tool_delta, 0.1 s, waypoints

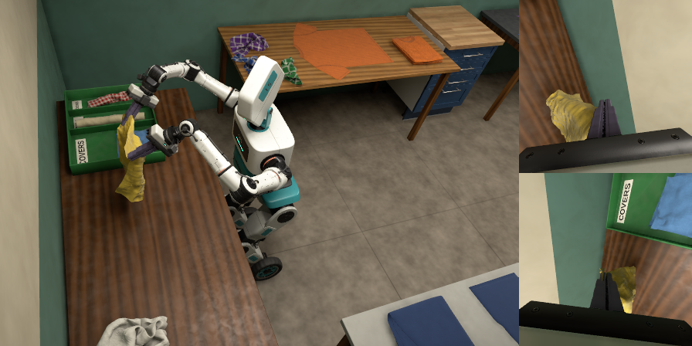R -430 1250 1334, -51 73 -45, 71 65 25, 2. L -339 1171 1072, -81 57 -11, -56 -82 -8, 2. Base. Camera 1606, 9 74 66, 99 -12 0

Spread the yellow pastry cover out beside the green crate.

R502462485514519498499 L505501519504512492499 B500500500
